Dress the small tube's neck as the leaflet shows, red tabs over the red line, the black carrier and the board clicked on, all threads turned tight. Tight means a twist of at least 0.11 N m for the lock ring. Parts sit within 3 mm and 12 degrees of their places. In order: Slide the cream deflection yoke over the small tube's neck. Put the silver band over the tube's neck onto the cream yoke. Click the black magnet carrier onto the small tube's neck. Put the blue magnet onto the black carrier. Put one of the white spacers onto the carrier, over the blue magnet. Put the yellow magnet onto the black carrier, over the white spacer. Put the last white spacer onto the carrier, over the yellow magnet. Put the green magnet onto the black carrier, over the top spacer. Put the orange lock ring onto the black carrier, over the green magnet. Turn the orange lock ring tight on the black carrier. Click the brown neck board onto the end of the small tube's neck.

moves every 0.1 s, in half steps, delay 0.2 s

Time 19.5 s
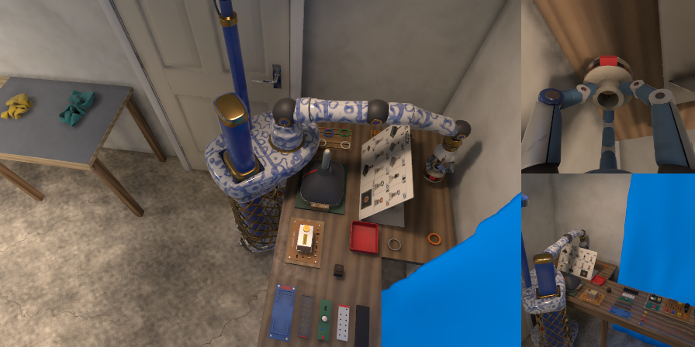C557 R670813448505600499453503588037t500475645i522512646m476515646e588733460

R486390498501504502500
R481392498i463482475m537476473
R479392497501504502500
R472394497
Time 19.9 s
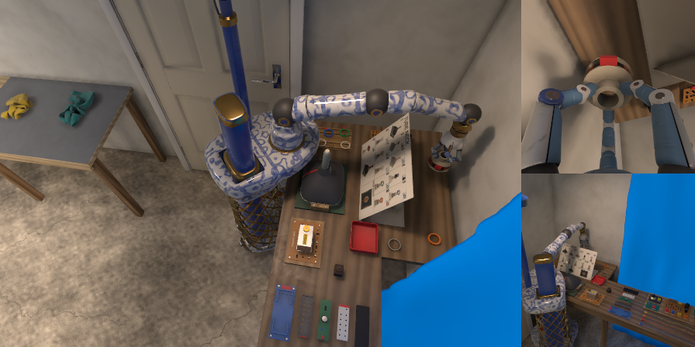C557 R668790448504600499455503589037t500475645i522512646m476515646e585720460

R467396495501504502500
R458398495501504502500
R448406493501504502500
R435414492501504502500
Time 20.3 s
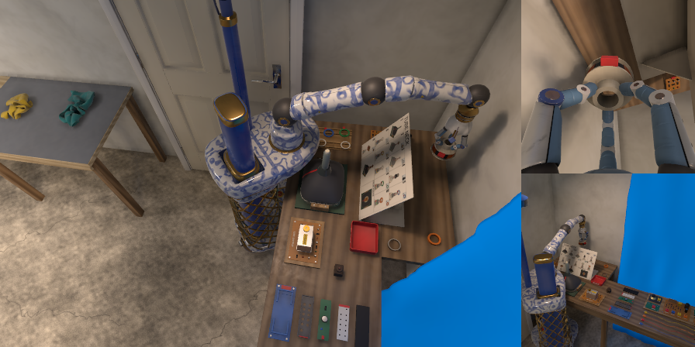C557 R662768447504600499458502591037t500474645i522513646m475514646e579706460

R423424491499504503500
R412440490500504504500
R403454490502504504500i467478476m540481473
R398470488501504502500
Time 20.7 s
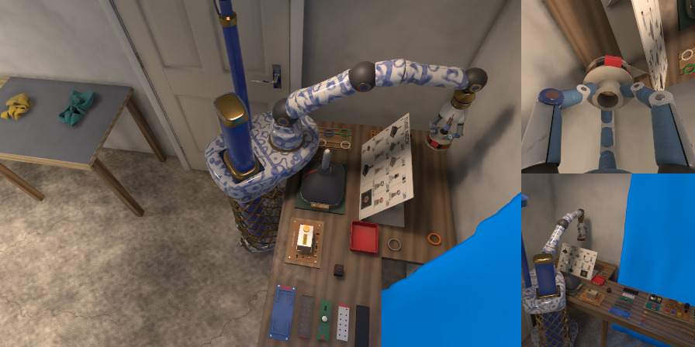C557 R648749445503600499461502592037t500474645i519515645m474512646e566688459

R393484487
R391500488500504504500
R396514488i468477476m541482473
R411540488502504504500
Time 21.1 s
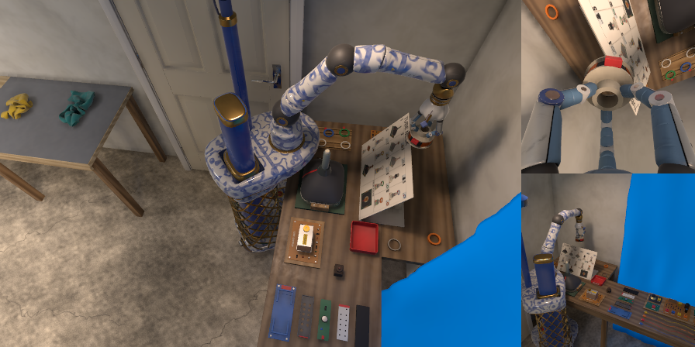C557 R627743443503600500463501593037t500474645i519515645m474512646e546672461

R425564490502506504500
R454570495m541481472
R477562497499502503500
R493536499
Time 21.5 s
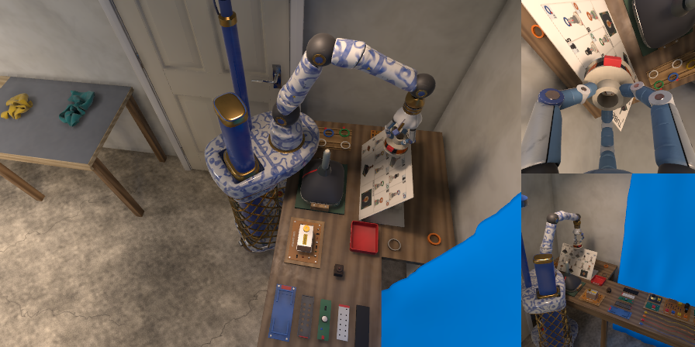C557 R607751441501600501467500594037t500474645i520514646m475513646e532665464

hold
hold
R500498500
B499501500
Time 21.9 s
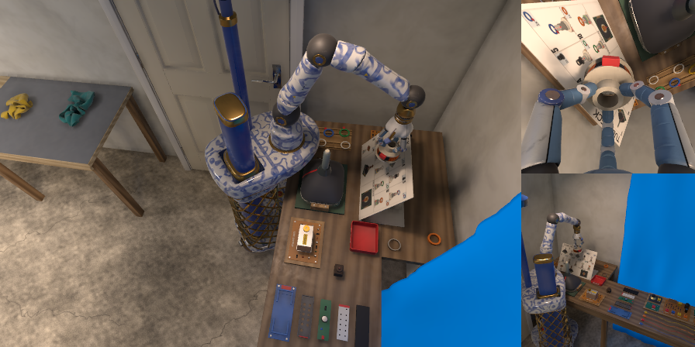C557 R604760440500600500468500595037t500474645i521513646m475514646e533665463

B496505500
B490513500
B484521500
B481524500
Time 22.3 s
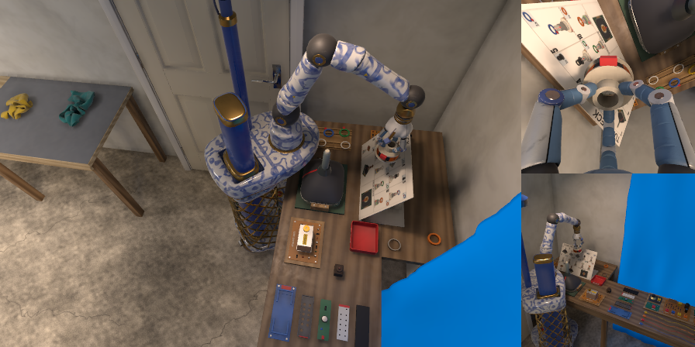C557 R604760440500600500468500595037t500475645i522512646m476515646e532665464

B483522500
Rt499528485i465481475m538477472 B489514500
hold
hold
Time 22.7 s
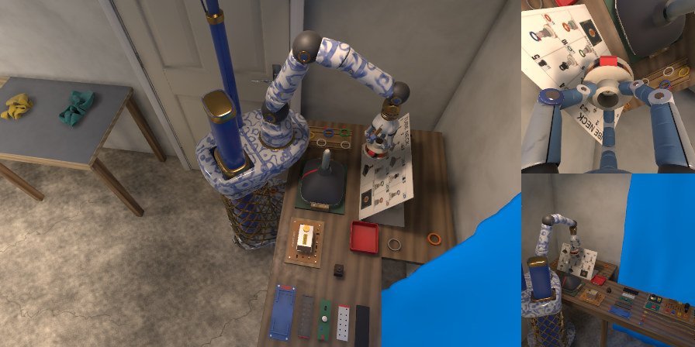C557 R592760445500600500468500595037t500475645i522512646m476515646e522665468

hold
hold
hold
hold
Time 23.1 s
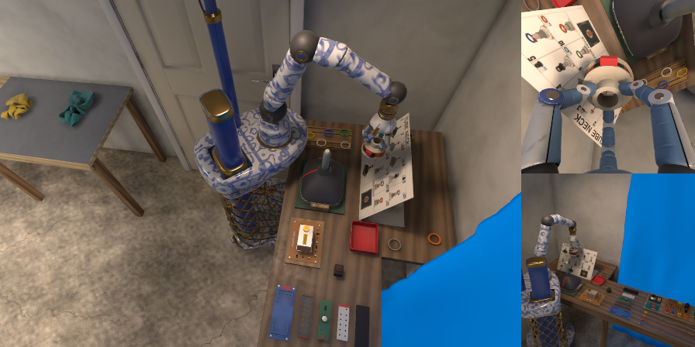C557 R591760446500600500468500595037t500474645i522512646m476515646e520665469

R481494498500518500500
R461490496497536499500
R445486495497550499500t499528485i465482475m539477471
R438484493499560498500
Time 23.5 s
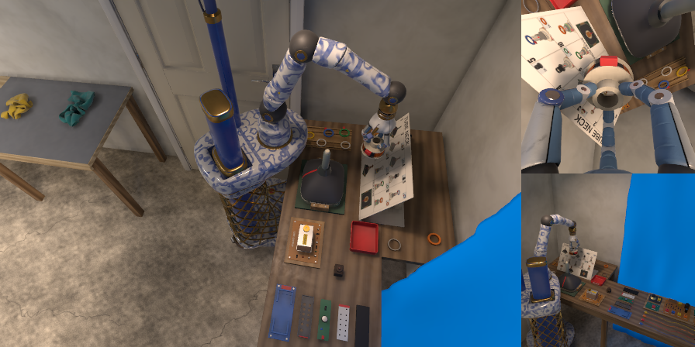C557 R590760446500600500473500596037t500474645i522512646m476515646e519665469

R432482491499566498500
R430482490497566499500
R430484490497568499500
R432484491499566498500
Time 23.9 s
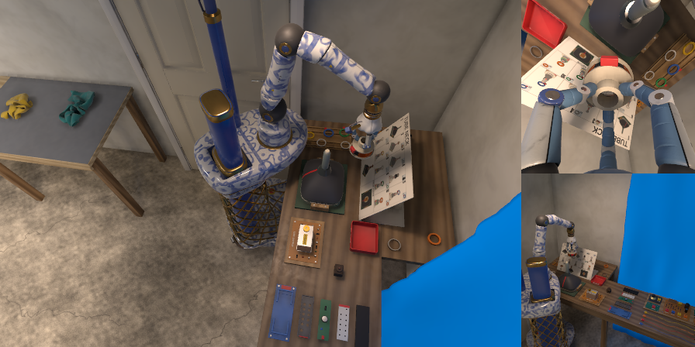C557 R577757444501600499515501599037t500474645i521513646m476514646e507661474

R440486494499556498500
R454488497499542498500
R477492497498524501500
hold
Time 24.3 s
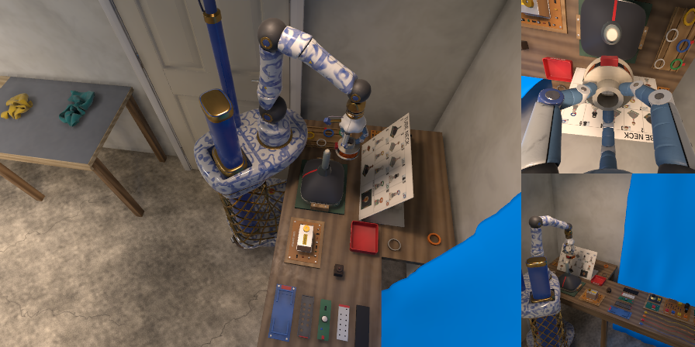C557 R562754443503600497559501581037t500474645i521513646m476514646e495660480

hold
R500500500
hold
R500498500
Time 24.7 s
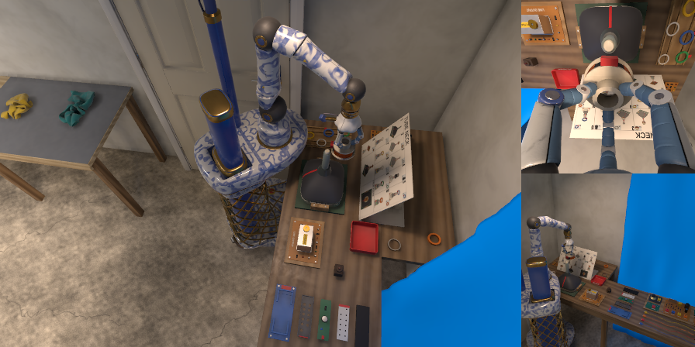C557 R559753442502600496567501574037t500474645i521513646m476514646e492660481

R498498501
R477498504502498499500t499528485i466482476m539477471
R455498507
R439496510500496500500
R440498512500496500500
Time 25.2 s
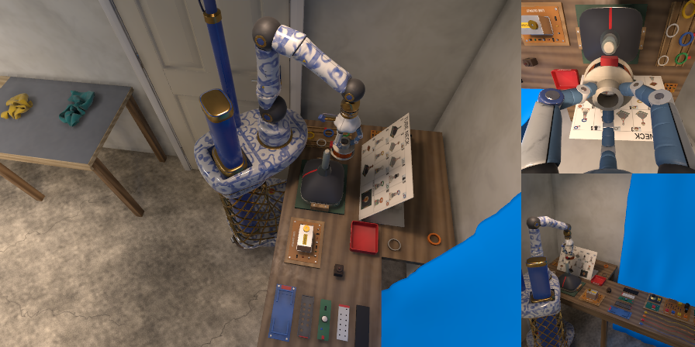C557 R558754443502600497566501575037t500474645i521513646m476514646e490660481

R456512509500496500500
R476526505
R491530500
R498528501t499528486i466482477
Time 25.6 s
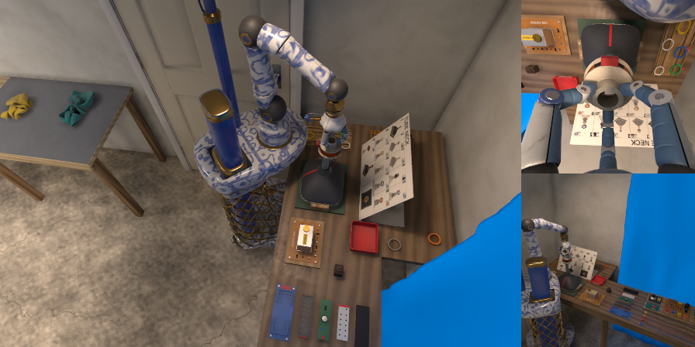C557 R546755445503600497564500576037t500474645i521513646m476514646e480661486

R498526501
R498530501
R500544500
R501556502
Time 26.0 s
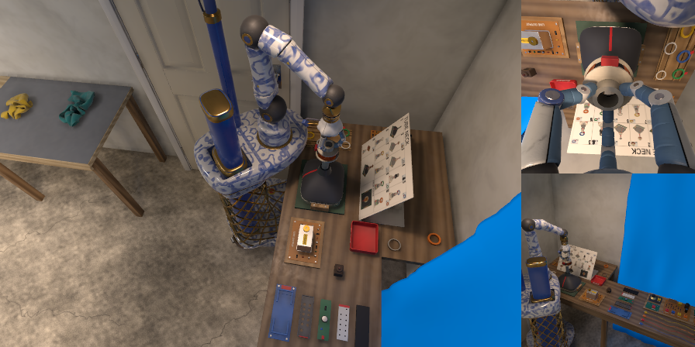C557 R544761445503600497564501577037t500474645i521513646m476514646e482660485

R501562502
R500564500
R498564501
R500562500502500499500
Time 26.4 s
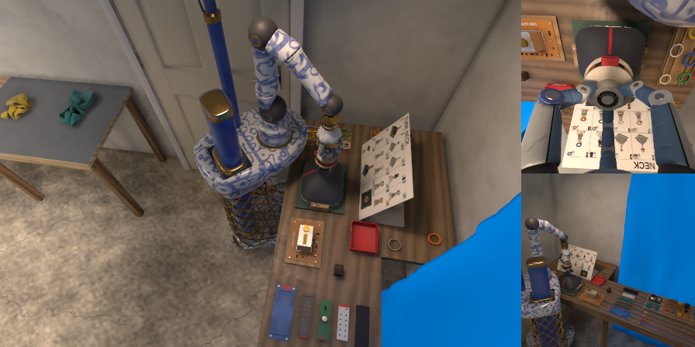C557 R545773445503600497564501577037t500474645i521513646m475514646e490660481

R504550498
R503526497
R502506499
Rt499528485i467481477m540477469
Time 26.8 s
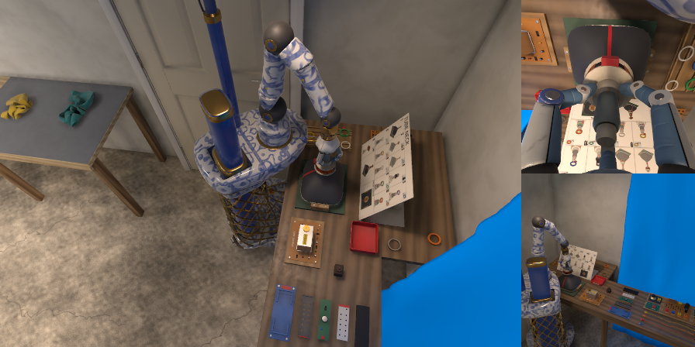C557 R545787445503600498564500577037t500474645i521513646m476514646e502660475

Rt499528485m540477470
Rt499528485
R500500500t499528486
R502508499501500502500t499528486
R502516499502500505500t499528485
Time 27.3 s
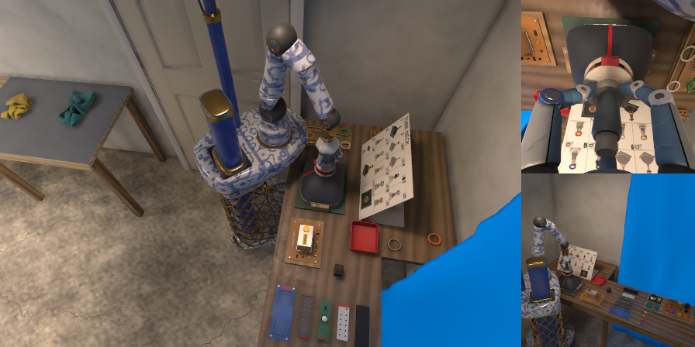C557 R545788445503600497564500577037t500474645i522513646m476514646e503661474

R502520499t499528485m540477469
R500522500t499522490i473486485m532482480
R500514500t500508497i490495496m512493495
Rt500499500i500500501m500500501
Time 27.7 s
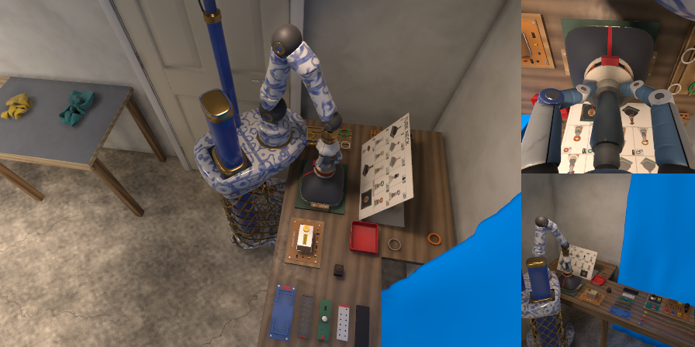C557 R545791445500600499564501577037t500474645i522513646m476514646e507661472

Rt500499500i501500500m499500500
R500498500t500498500i501501500m499501500
Rt500498500i501501499m499501499
Rt500495500i505503499m496502499
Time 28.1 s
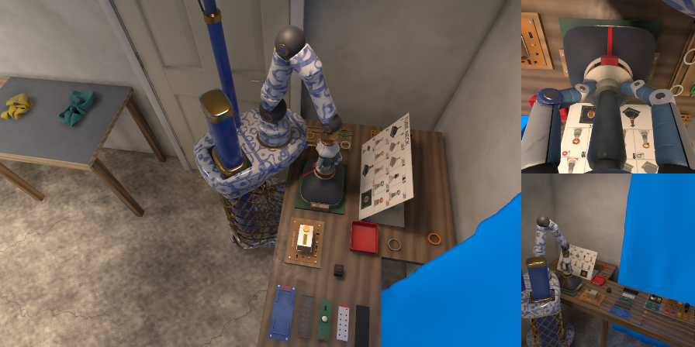C557 R545793445500600498564501577041t500472646i524514647m474515647e509662471

Rt500492500i508505499m494503499
Rt500494500i507504500m495503500
Ri504502500
hold
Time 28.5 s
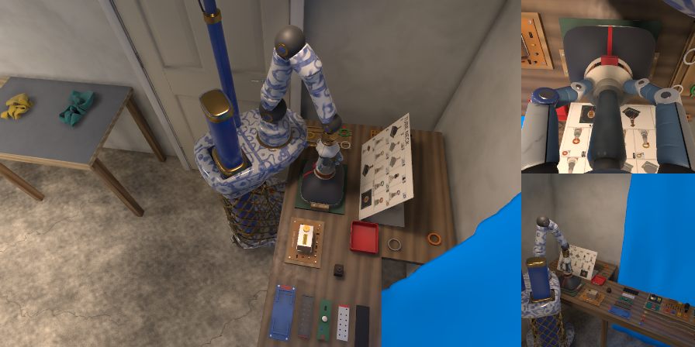C557 R545793445500600498564501577053t500465646i529517646m470517646e509662471

hold
R500472500t500498500i501500500m499501500
R500444500
R500424500
R502416499
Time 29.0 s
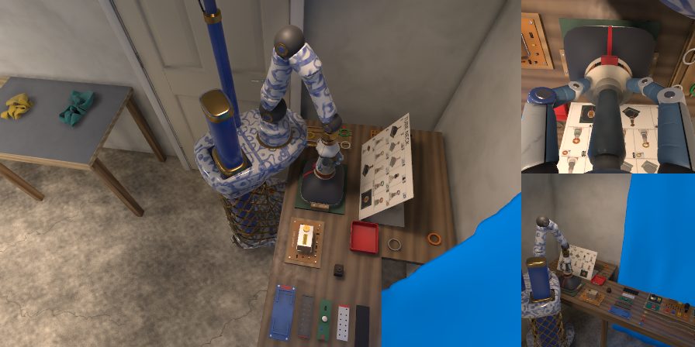C557 R545791445500600498564501577058t500463646i532519646m468519646e507661472

R503416497
R503420492500502500500
R512426477500506500500
R523432459501510502500
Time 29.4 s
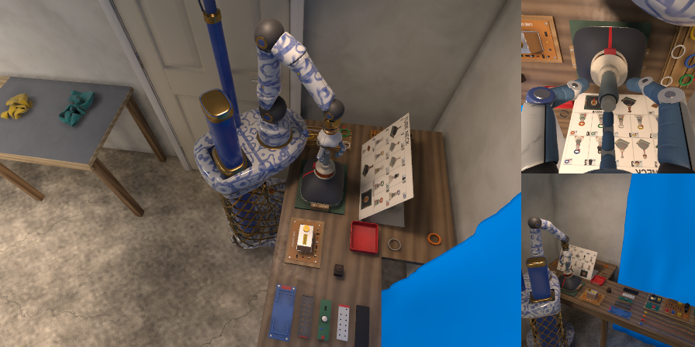C557 R545774445501600498564501577060t500462646i532519646m467519646e492660480

R532432441501514502500
R537434428500514500500
R540446415500516500500
R543464408500516500500
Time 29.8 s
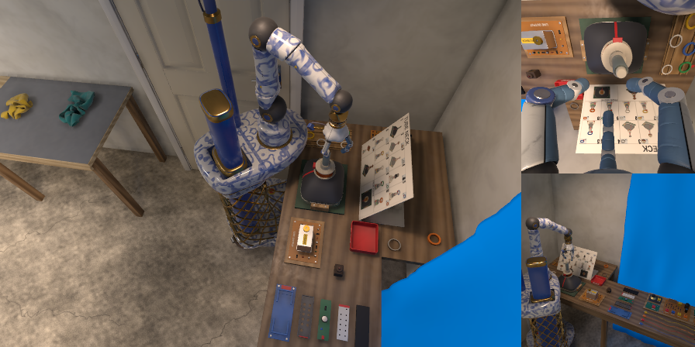C557 R549758437501600499569501572060t500462646i532519646m467519646e490660481

R546486400499514498500
R548504399499514498500
R547520401499516498500e573524434
R547532406499516498500
